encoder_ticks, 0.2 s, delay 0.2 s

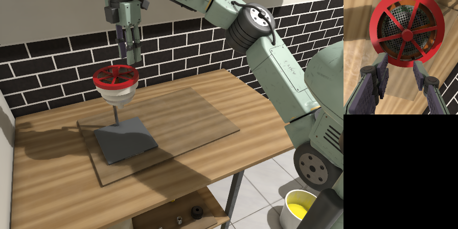R joints -9 124 -84 55 -64 113 130, 651 375 1112, 0 0 -100, 86 52 0, 40. Torso joints 580. Base. Camera -29 436 1403, 76 -22 -61, -27 -96 0
1951,3457,1095,2674,1321,3336,3524,40,580,0,0,2048

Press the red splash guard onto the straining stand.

2183,3455,1220,2876,1364,3343,3543,40,581,0,0,2048
